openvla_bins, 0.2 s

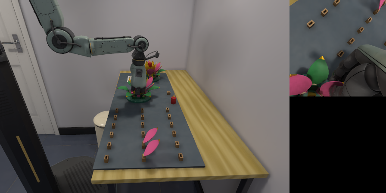R -35 -41 935, -17 44 88, 5 90 -44, 0, tips 20 45 149, 31 65 150, 8 64 151, -13 52 67. Base. Camera 509, 0 -88 -47

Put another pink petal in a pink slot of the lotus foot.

128 128 128 128 128 128 10 128 126 128 128 131 128 128 131 128 128 128 128 128 128 128
